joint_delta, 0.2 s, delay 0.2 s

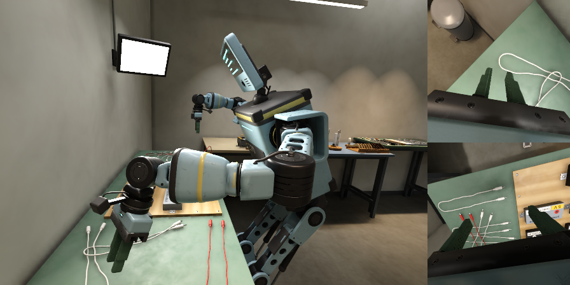R joints 51 104 -16 113 106 -94 18, 354 -506 219, 0 0 -100, 0 100 0, 110. L joints 105 64 -83 84 -112 74 55, 596 499 77, 32 20 -93, 53 -85 0, 27. Torso joints 416. Base. Camera 454 924 443, -15 -97 -21, -99 14 5

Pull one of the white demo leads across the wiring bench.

R499500501500500500500500 L488498498494494484503500 B500500500
